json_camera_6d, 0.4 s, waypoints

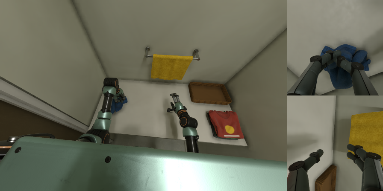R 219 30 732, -13 -52 84, -7 -84 -53, 60, tips 0 -39 146, 12 38 147, -12 38 147. L -183 41 789, 6 49 87, -68 66 -33, 0, tips 0 0 142, 12 7 142, -12 -9 146. Base. Head 5 57. Camera 790, 0 -54 -84
{"right": {"position": [0.219, 0.030, 0.732], "rotation": [-0.989, 0.129, -0.074, -0.071, -0.844, -0.532], "gripper": 0.060, "thumb": [0.000, -0.039, 0.146], "index": [0.012, 0.038, 0.147], "middle": [-0.012, 0.038, 0.147]}, "left": {"position": [-0.183, 0.041, 0.789], "rotation": [0.731, 0.569, -0.376, -0.679, 0.657, -0.327], "gripper": 0.000, "thumb": [0.000, 0.000, 0.142], "index": [0.012, 0.007, 0.142], "middle": [-0.012, -0.009, 0.146]}, "base": [0.000, 0.000, 0.000], "head": [0.087, 0.995]}

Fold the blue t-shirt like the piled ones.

{"right": {"position": [0.219, 0.030, 0.732], "rotation": [-0.989, 0.129, -0.074, -0.070, -0.844, -0.532], "gripper": 0.060, "thumb": [0.000, -0.040, 0.146], "index": [0.012, 0.038, 0.147], "middle": [-0.012, 0.038, 0.147]}, "left": {"position": [-0.183, 0.040, 0.787], "rotation": [0.731, 0.569, -0.376, -0.679, 0.657, -0.327], "gripper": 0.000, "thumb": [0.000, -0.020, 0.128], "index": [0.012, 0.017, 0.135], "middle": [-0.012, 0.013, 0.135]}, "base": [0.000, 0.000, 0.000], "head": [0.088, 0.995]}
